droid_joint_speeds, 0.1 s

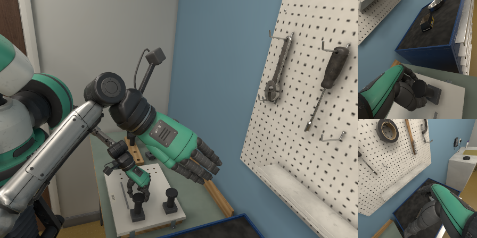R joints 94 46 -57 104 -114 85 -73, 534 -108 576, 34 66 -67, 82 -56 -13, 96, tips 15 -12 123, 21 106 124, 4 106 125, -13 107 122, -28 104 102. L joints -8 54 -21 131 24 -63 34, 363 202 112, 1 1 -100, -97 24 0, 31, tips 17 -15 124, 15 -77 125, 7 -45 62, -10 -43 56, -22 -42 51. Torso joints 450. Base. Camera 510 -544 852, -3 90 -44, 99 8 11

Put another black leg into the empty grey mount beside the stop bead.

[0.00, -0.01, 0.00, 0.00, 0.00, 0.01, 0.01, 0.00, 0.000, 0.000, 0.000, 0.000, 0.000, 0.000, 0.000, 0.000, 0.000, 0.000, 0.000, 0.000, 0.000, 0.000, 0.000, 0.77, 0.62, -0.55, -0.54, 2.30, 0.75, -2.71, 0.83, 0.000, 0.000, 0.000, 0.000, 0.000, 0.000, 0.000, 0.000, 0.000, 0.000, 0.000, 0.000, 0.000, 0.000, 0.000, 0.000, 0.000, 0.000, 0.00]
